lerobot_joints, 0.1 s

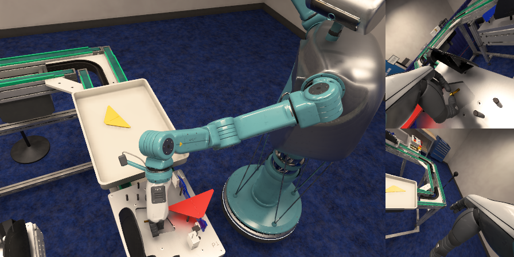R joints 138 4 -79 61 -94 101 -122, 520 0 1306, 0 0 -100, 100 0 0, 96, tips 15 -12 123, 21 106 124, 4 106 125. L joints 64 15 48 75 -67 -97 49, 420 654 936, 0 1 -100, 50 -87 0, 6, tips 18 -31 106, 18 -60 108, 7 -45 65. Torso joints 264. Camera 304 941 1644, 13 -67 -73, -94 -31 12
{"right_j1.pos": 138.5, "right_j2.pos": 3.5, "right_j3.pos": -78.9, "right_j4.pos": 61.3, "right_j5.pos": -93.6, "right_j6.pos": 100.9, "right_j7.pos": -122.4, "right_grip.pos": 100, "right_thumb_x.pos": 15.0, "right_thumb_y.pos": -12.0, "right_thumb_z.pos": 123.1, "right_index_x.pos": 21.2, "right_index_y.pos": 105.6, "right_index_z.pos": 124.3, "right_middle_x.pos": 4.0, "right_middle_y.pos": 106.3, "right_middle_z.pos": 125.3, "left_j1.pos": 63.9, "left_j2.pos": 15.5, "left_j3.pos": 47.9, "left_j4.pos": 75.3, "left_j5.pos": -66.6, "left_j6.pos": -97.0, "left_j7.pos": 48.8, "left_grip.pos": 6, "left_thumb_x.pos": 17.6, "left_thumb_y.pos": -31.2, "left_thumb_z.pos": 106.5, "left_index_x.pos": 18.4, "left_index_y.pos": -60.1, "left_index_z.pos": 107.6, "left_middle_x.pos": 6.5, "left_middle_y.pos": -44.7, "left_middle_z.pos": 64.9, "t1.pos": 263.9}

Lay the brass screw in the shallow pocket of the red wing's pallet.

{"right_j1.pos": 138.5, "right_j2.pos": 3.5, "right_j3.pos": -78.9, "right_j4.pos": 61.1, "right_j5.pos": -93.6, "right_j6.pos": 100.9, "right_j7.pos": -122.4, "right_grip.pos": 100, "right_thumb_x.pos": 15.0, "right_thumb_y.pos": -12.0, "right_thumb_z.pos": 123.1, "right_index_x.pos": 21.2, "right_index_y.pos": 105.6, "right_index_z.pos": 124.3, "right_middle_x.pos": 4.0, "right_middle_y.pos": 106.3, "right_middle_z.pos": 125.3, "left_j1.pos": 63.9, "left_j2.pos": 15.5, "left_j3.pos": 47.9, "left_j4.pos": 75.2, "left_j5.pos": -66.6, "left_j6.pos": -97.0, "left_j7.pos": 48.8, "left_grip.pos": 27, "left_thumb_x.pos": 16.6, "left_thumb_y.pos": -15.2, "left_thumb_z.pos": 106.5, "left_index_x.pos": 16.4, "left_index_y.pos": -77.1, "left_index_z.pos": 107.6, "left_middle_x.pos": 6.6, "left_middle_y.pos": -44.7, "left_middle_z.pos": 70.9, "t1.pos": 263.9}
